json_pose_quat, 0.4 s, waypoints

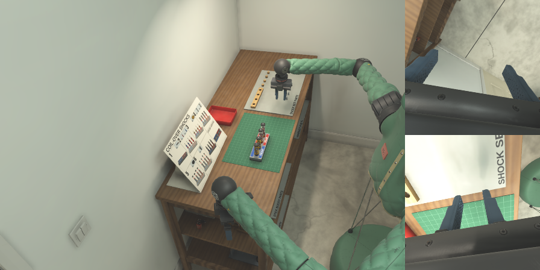R 500 -662 101, 0 1 -100, -94 33 0, 34. L 821 257 231, 0 0 -100, 0 100 0, 110. Base. Camera 756 1018 1395, 10 -73 -67, -99 -3 -12
{"right": {"position": [0.500, -0.662, 0.101], "rotation": [0.002, -0.577, 0.817, 0.002], "gripper": 0.034}, "left": {"position": [0.821, 0.257, 0.231], "rotation": [0.001, 0.000, -1.000, -0.001], "gripper": 0.110}, "base": [0.000, 0.000, 0.000]}

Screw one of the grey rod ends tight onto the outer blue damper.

{"right": {"position": [0.450, -0.756, 0.065], "rotation": [0.000, -0.574, 0.819, 0.002], "gripper": 0.031}}
